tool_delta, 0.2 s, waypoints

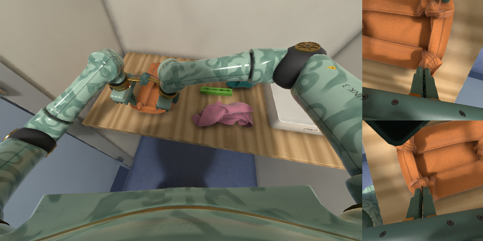R -80 449 335, -28 94 20, 18 -15 97, 4. L -209 449 356, 3 99 13, -18 14 -97, 2. Base. Camera 513, 0 87 50, 100 0 0

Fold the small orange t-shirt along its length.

R503513492497500499498 L500487491503500500501 B500500500
